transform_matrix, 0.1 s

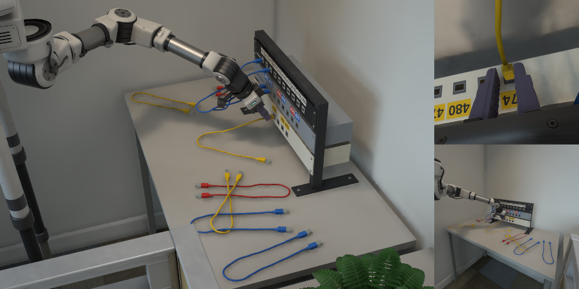R 905 11 95, 57 -2 -82, 4 100 0, 18. Base. Camera 298 -1448 1111, 23 78 -58, 95 -31 -4
matrix: -0.821 0.037 0.569 0.905 0.032 0.999 -0.019 0.011 -0.570 0.002 -0.822 0.095; gripper: 0.018
base: 0.000 0.000 0.000

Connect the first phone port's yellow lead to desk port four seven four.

matrix: -0.817 0.107 0.566 0.882 0.089 0.994 -0.059 0.002 -0.570 0.002 -0.822 0.113; gripper: 0.028
